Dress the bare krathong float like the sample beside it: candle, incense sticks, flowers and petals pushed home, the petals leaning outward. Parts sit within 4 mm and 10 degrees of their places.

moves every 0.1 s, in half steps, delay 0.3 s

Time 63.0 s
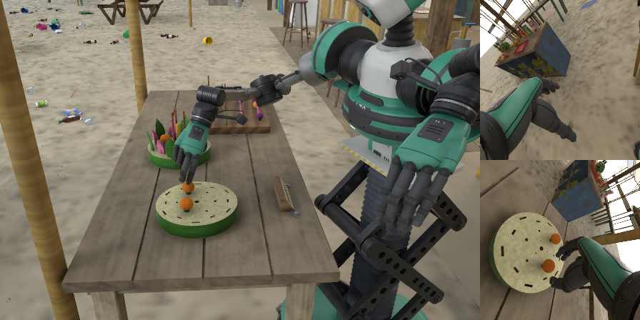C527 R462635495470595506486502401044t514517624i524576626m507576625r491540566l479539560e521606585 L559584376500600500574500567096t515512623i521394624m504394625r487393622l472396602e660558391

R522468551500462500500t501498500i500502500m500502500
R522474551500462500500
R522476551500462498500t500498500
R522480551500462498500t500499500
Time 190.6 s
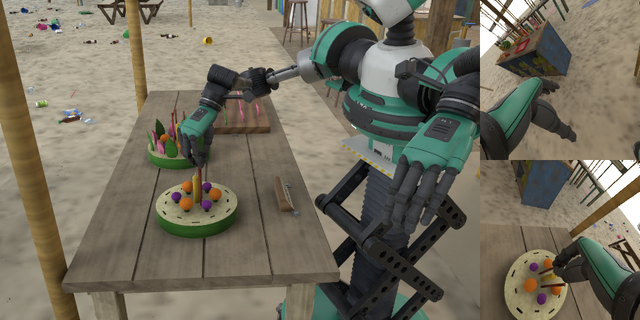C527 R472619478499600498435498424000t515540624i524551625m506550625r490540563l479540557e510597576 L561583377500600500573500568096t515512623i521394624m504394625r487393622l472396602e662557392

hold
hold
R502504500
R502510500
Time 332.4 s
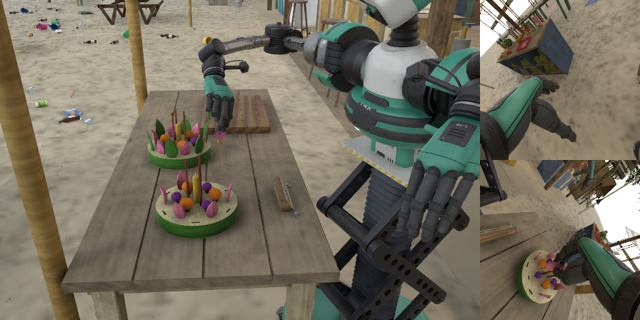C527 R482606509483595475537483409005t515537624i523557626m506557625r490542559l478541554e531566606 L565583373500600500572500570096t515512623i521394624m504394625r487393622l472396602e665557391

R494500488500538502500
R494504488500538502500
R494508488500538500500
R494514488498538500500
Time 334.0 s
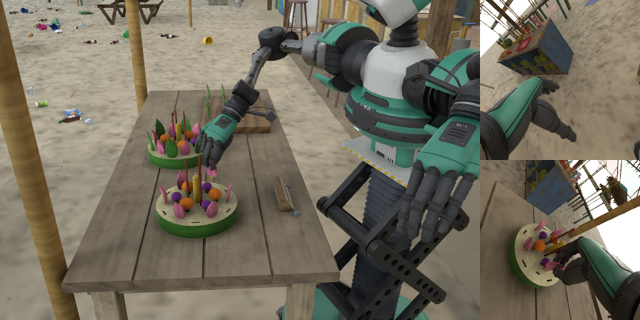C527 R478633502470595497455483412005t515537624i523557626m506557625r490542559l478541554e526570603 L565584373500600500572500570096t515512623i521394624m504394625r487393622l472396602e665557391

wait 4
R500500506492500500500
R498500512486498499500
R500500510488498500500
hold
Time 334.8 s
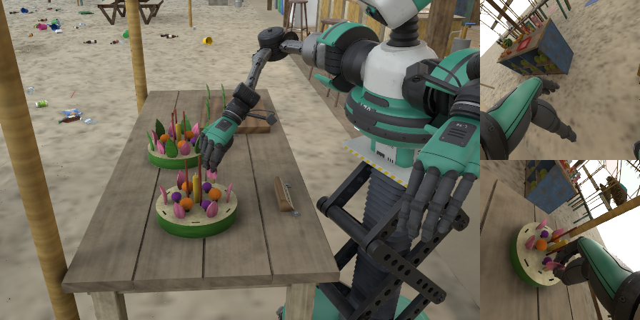C527 R478634502469595497455483412005t515537624i523557626m506557625r490542559l478541554e526570603 L565583373500600500572500570096t515512623i521394624m504394625r487393622l472396602e665557391

hold
hold
hold
hold
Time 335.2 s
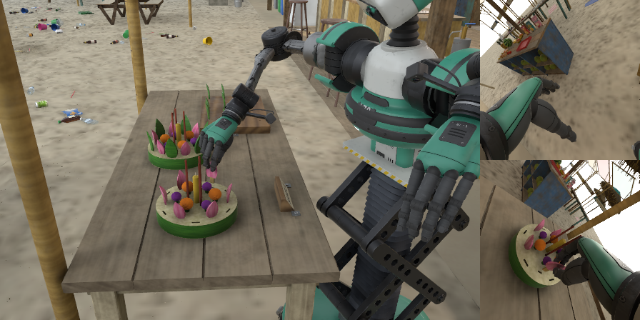C527 R478634503470595490456476414005t515537624i523557626m506557625r490542559l478541554e530570606 L565583373500600500572500570096t515512623i521394624m504394625r487393622l472396602e665557391

hold
R504508502500500498500
R508514504500500496500
R504514502
R498510500
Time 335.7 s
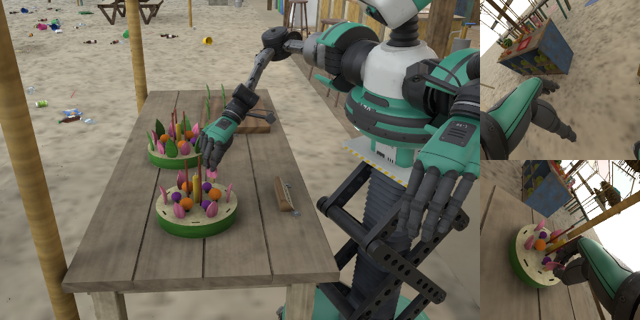C527 R478635503470595490456476414005t515537624i523557626m506557625r490542559l478541554e530570606 L565583373500600500572500570096t515512623i521394624m504394625r487393622l472396602e665557391

R494508498
R494508498
R494506498
R496506498
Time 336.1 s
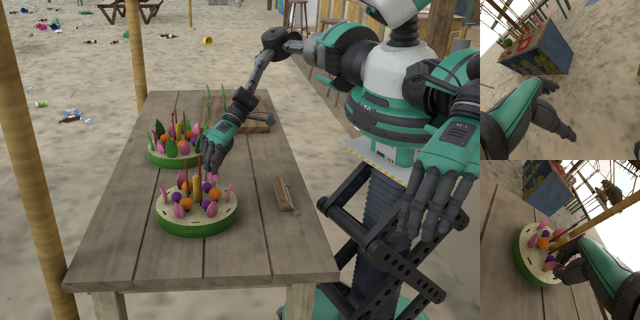C527 R478637503471595490455477414005t515537624i523557626m506557625r490542559l478541554e530571606 L565583373500600500572500570096t515512623i521394624m504394625r487393622l472396602e665557391

R498508500
R500512500
R502516500
R502516500
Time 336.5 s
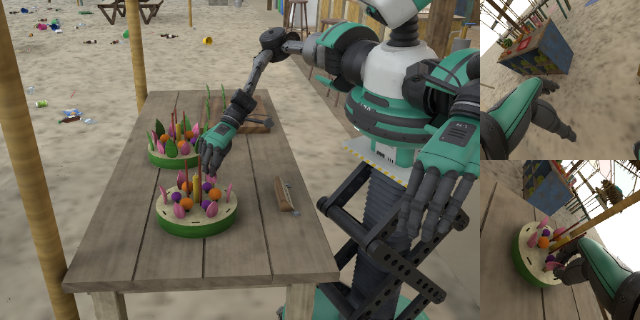C527 R477639503471595490455477413005t515537624i523557626m506557625r490542559l478541554e528571605 L565583373500600500572500570096t515512623i521394624m504394625r487393622l472396602e665557391

R502514500
R500510500
R500506500
hold
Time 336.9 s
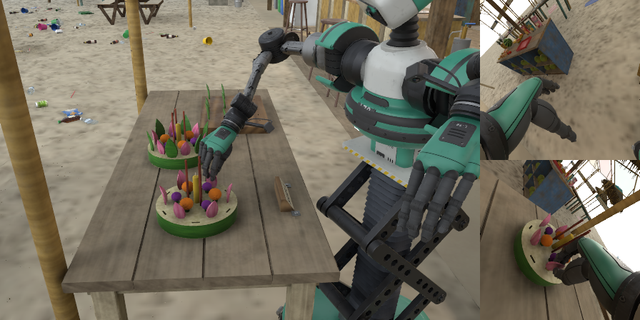C527 R478642503471595490455477413005t515537624i523557626m506557625r490542559l478541554e528572604 L565583373500600500572500570096t515512623i521394624m504394625r487393622l472396602e665557391

R500502500
hold
hold
R500500500t500503499i500498499
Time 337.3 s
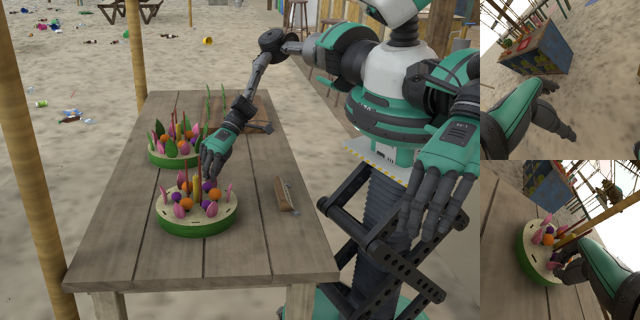C527 R478643503471595490455477413005t515537624i523557626m506557625r490542559l478541554e527572604 L565583373500600500572500570096t515512623i521394624m504394625r487393622l472396602e665557391

R500498500t500501500i500499500m500499500
Rt500499500i500501500m500501500
Rt500499500i500501500m500502500
Rt500498500i500502500m500502500
Rt500497500i500503500m500503500
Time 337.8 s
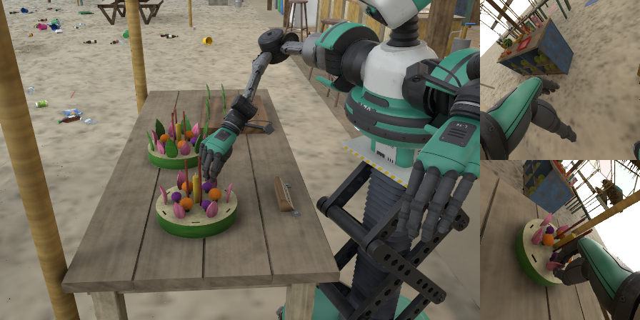C527 R478643503471595490455477413006t515537624i524557626m506557625r490542559l478541554e527572604 L565583373500600500572500570096t515512623i521394624m504394625r487393622l472396602e665557391

Rt500496500i500505500m500504500
Rr500499503l500499502
R502486502t500497500r500499505l500498503
R504466506
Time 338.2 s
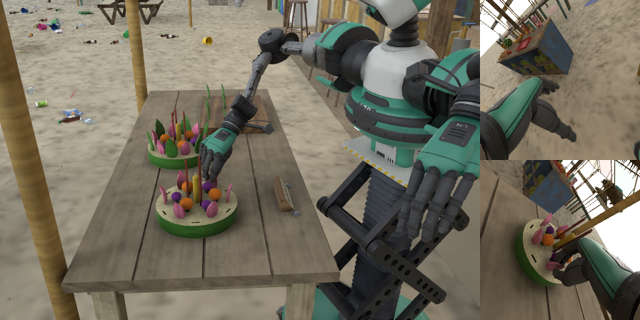C527 R478643503471595490455477413011t515534624i524560626m506560625r490542559l478541554e527572604 L565583373500600500572500570096t515512623i521394624m504394625r487393622l472396602e665557391

R504444510502504500500r500499503l501499503
R500428512504508498500r500500502
R492416508506508498500
R480408503506508498500l500500502
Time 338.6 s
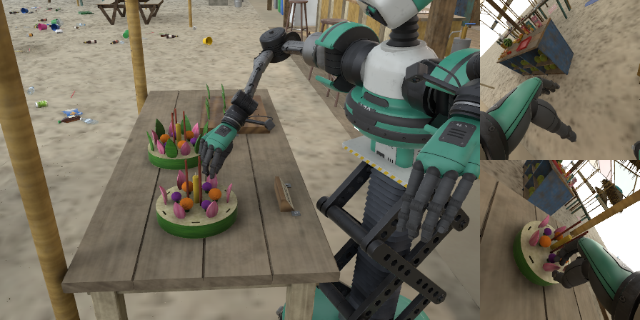C527 R478638504471595490455477414017t515531624i524563626m506563625r490541564l478539557e529571605 L565584373500600500572500570096t515512623i521394624m504394625r487393622l472396602e665557391

R462410495508514496500l500500501
R446420486512520494500t500499500m500501500
R439438480514522493500t500497500i500502499m500503500e436472448
R443456476514520493500
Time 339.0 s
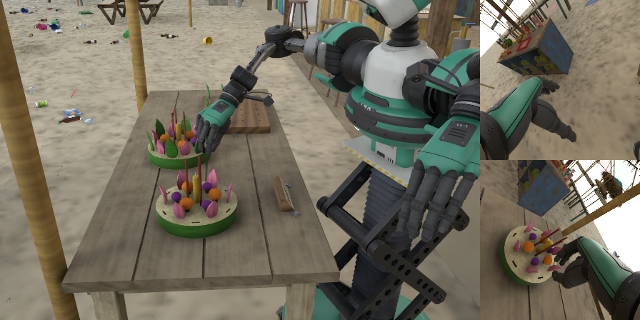C527 R475620505472596495449481416018t515531624i524563626m506563625r490541566l479539559e531569607 L565583373500600500572500570096t515512623i521394624m504394625r487393622l472396602e665557391

R461474483510514496500i500502500
R484490493
hold
hold
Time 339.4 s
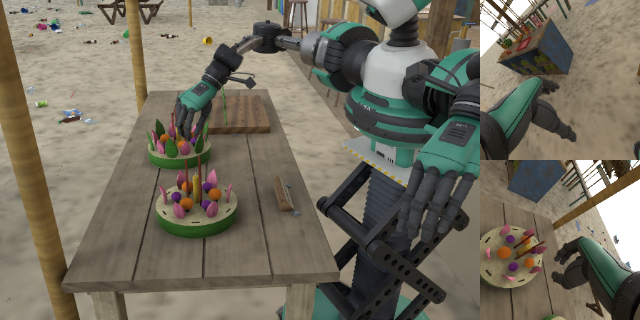C527 R463608501478597508437492423022t514528624i524565625m506566625r490541566l479539559e520563597 L565584373500600500572500570096t515512623i521394624m504394625r487393622l472396602e665557391

R500500500
B500497498
B500491491
B499482482
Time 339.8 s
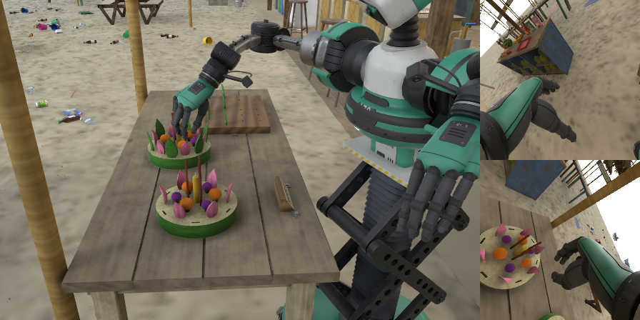C527 R463608501478597509435493424023t514528624i524566625m506566625r490541566l479539559e518563595 L565583373500600500572500570096t515512623i521394624m504394625r487393622l472396602e665557391

B499473473
B498465465
B497458458
B496452452
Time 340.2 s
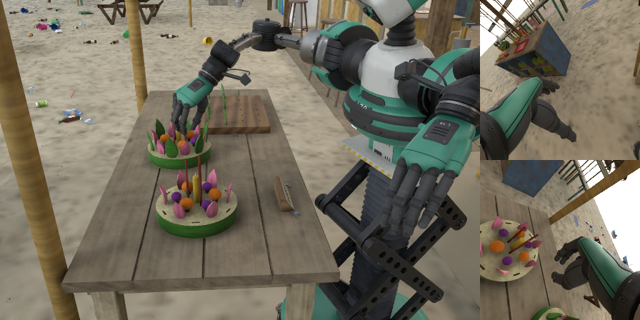C527 R461608510478597511433493426023t515528624i524566625m506566625r490541566l479539559e519563601 L559584378500600500574500567096t515512623i521394624m504394625r487393622l472396602e661557392

B496447447
B496444443
B495442440
B495441439
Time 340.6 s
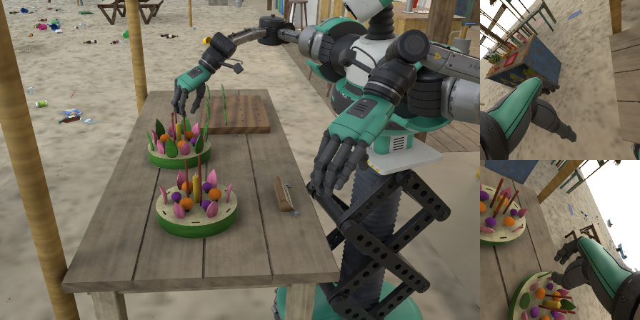C527 R457608547480597513424493436023t515528624i524566625m506566625r490541566l479539559e526563627 L537584403500600500582500557096t515512623i521394624m504394625r487393622l472396602e642557403

B495441441
B496444443
B496447446
B497452451
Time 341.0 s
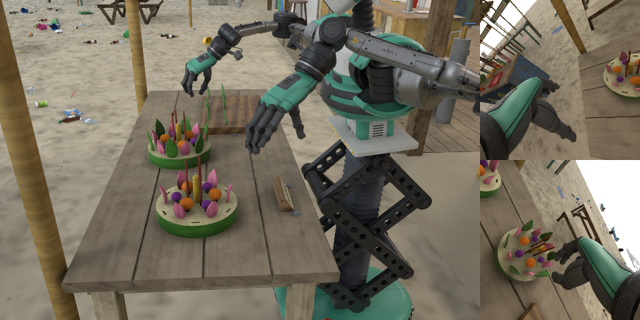C527 R460608596482597516414493450023t514528624i524566625m506566625r490541566l479539559e542563662 L513584441500600500591500541096t515512623i521394624m504394625r487393622l472396602e617557421

B497458458
B498465465
B498473472
B499482481
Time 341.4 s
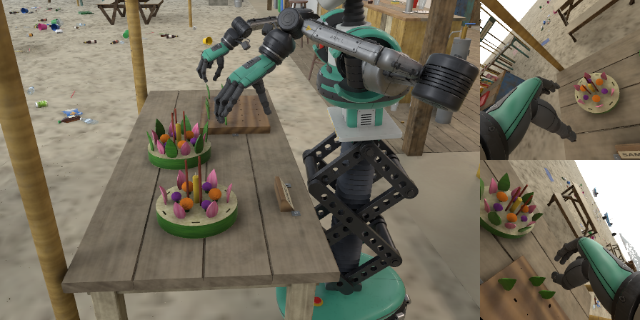C527 R470608638485597519407492464023t514528624i524566625m506566625r490541566l479539559e562563691 L499583477500600499596500527096t515512623i521394624m504394625r487393622l472396602e597557441

B500491490
hold
hold
hold
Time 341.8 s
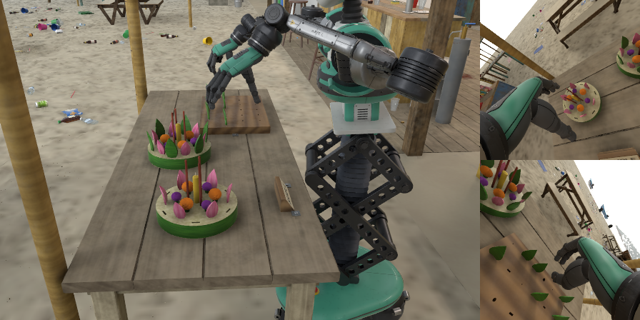C527 R477608658486597520405492471023t514528624i524566625m506566625r490541566l479539559e574563706 L494583494500600499598500520096t515512623i521394624m504394625r487393622l472396602e588557454

hold
hold
hold
hold
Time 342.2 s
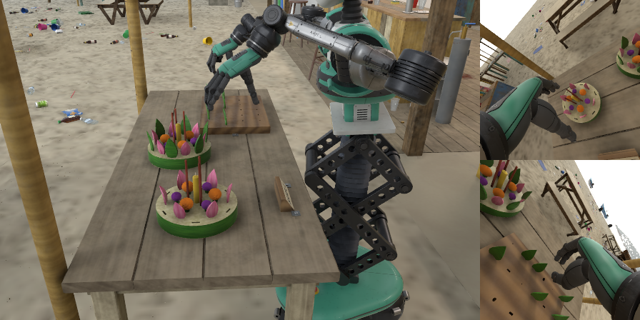C527 R477608657486597520405493471023t514528624i524566625m506566625r490541566l479539559e575563706 L493584493500600500598500520096t515512623i521394624m504394625r487393622l472396602e588557454

hold
R480494505502510494500
R458492512504520488500
R439506514507526484500
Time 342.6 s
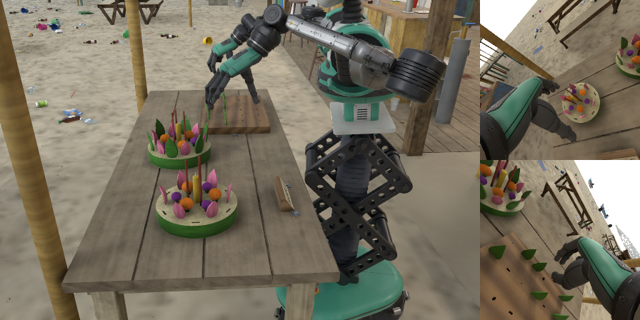C527 R477608658486597520405493471023t514528624i524566625m506566625r490541566l479539559e575563706 L494583494500600500598500520096t515512623i521394624m504394625r487393622l472396602e588557454

R431530516507528484500
R442560512504522488500
R460582509504516492500e449516472
R478586505502508496500e467518481
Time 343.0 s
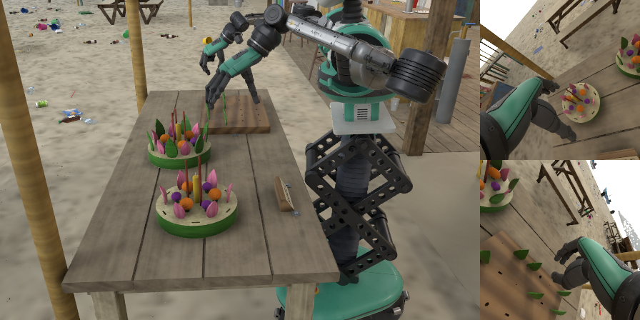C527 R468609660498597524401502485023t515528624i524566625m506566625r490541566l479539559e565561703 L494583494500600500598500520096t515512623i521394624m504394625r487393622l472396602e588557454

R490576502500504498500
R498560502
R500542502
R500522500
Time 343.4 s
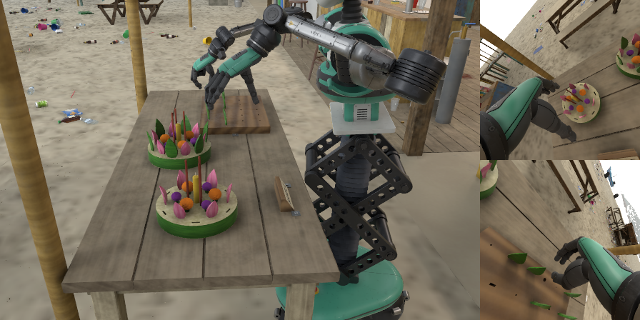C527 R461625662507596526400509495023t515528624i524566625m506566625r490541566l479539559e553563697 L493584494500600500598500520096t515512623i521394624m504394625r487393622l472396602e588557454

hold
hold
hold
hold
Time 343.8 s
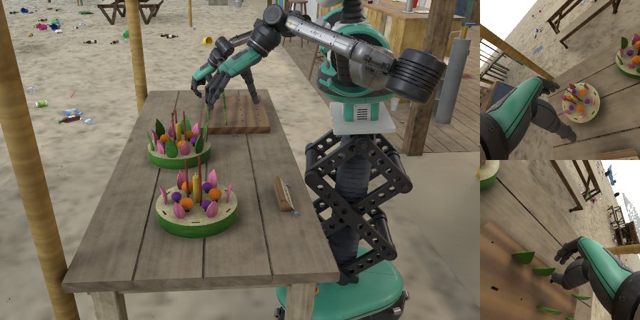C527 R460633662507596526400509496023t515528624i524566625m506566625r490541566l479539559e552567696 L494583494500600500598500520096t515512623i521394624m504394625r487393622l472396602e588557454

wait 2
R506506500
R512514502500498500500
R510526502
R506532502
R506536500
R506532500t500503500i500497500m500498500
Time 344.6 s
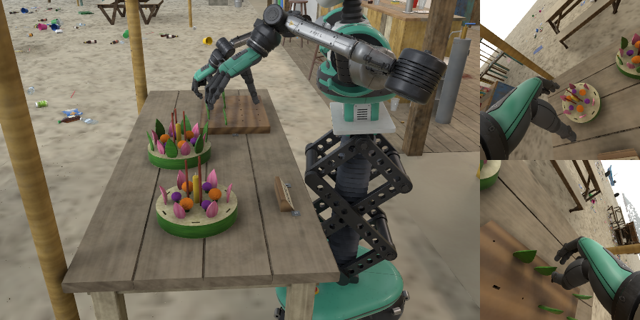C527 R462634662507596526400509495023t515528624i524566625m506566625r490541566l479539559e552567697 L494584494500600500598500520096t515512623i521394624m504394625r487393622l472396602e588557454

R504526498t500505500i500496500m500496500
R502520498t500502500i500498500m500499500
R502510500t501504499i500498499m500499499r500500499l500500499
Rt500501500i500499500m500499500r500500501l500500501
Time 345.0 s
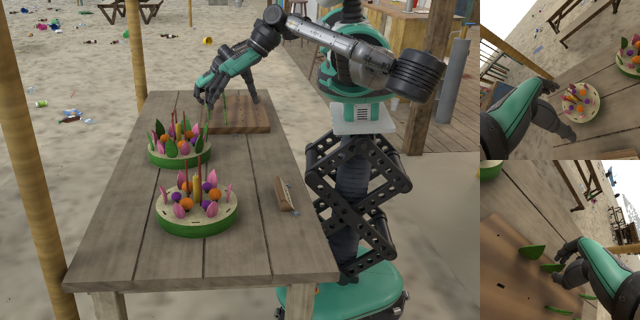C527 R463641662507596526401509495022t515528624i524565626m506565625r490541566l479539559e553570697 L493584494500600500598500520096t515512623i521394624m504394625r487393622l472396602e588557454

Rt501502500i500498500m500499500r499500500l500501500
Rt500502500i500498500m500499500r500500498l500501498
Rt500502501i500496500m500497501r500499500l501500500
Rt500503501i500495500m500496501r500500501l500499501
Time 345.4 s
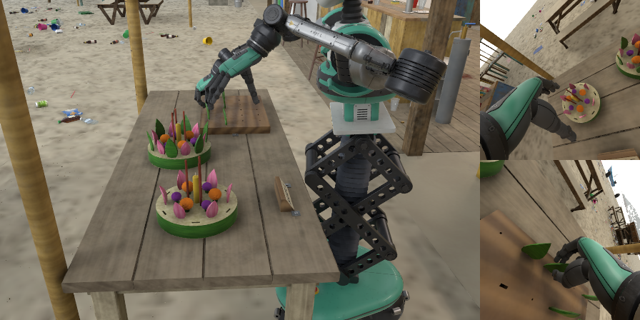C527 R463644662507596526401509495015t515533624i524562625m506563625r490541566l479539559e553571697 L494583494500600500598500520096t515512623i521394624m504394625r487393622l472396602e588557454

Rt500503500m500496500
Rt500505500i500495500m500495500
Rt500505500i500495500m500495500
Rt500500499i500500499m500495500
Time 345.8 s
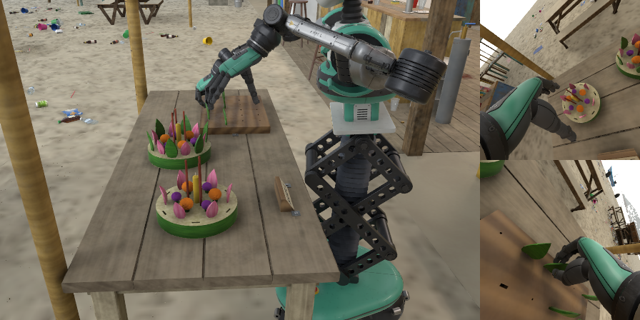C527 R463644662507596526401509495008t515535625i524557625m506560626r490540566l479539559e553571697 L494583494500600500598500520096t515512623i521394624m504394625r487393622l472396602e588557454

Rt500504498i499498499m500499499
Rt501509497i499497499m500498498r500500497l501501498
Rm500500499
Rt500507498m500498499r500500497l501500497
